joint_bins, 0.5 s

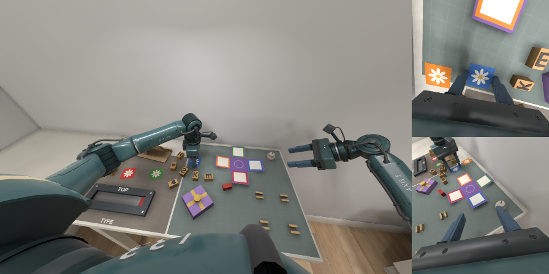R joints 43 37 -30 76 -85 80 -65, 552 -187 923, 13 78 -62, 99 -16 0, 70. L joints 53 36 -59 89 -119 95 -31, 494 201 832, 0 -1 -100, -96 -27 0, 53. Torso joints 397. Base. Camera 109 25 1333, 72 23 -65, 30 -95 0

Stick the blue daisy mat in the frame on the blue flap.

128 128 128 128 128 128 128 162 132 129 130 133 132 135 131 120 128 128 128 128
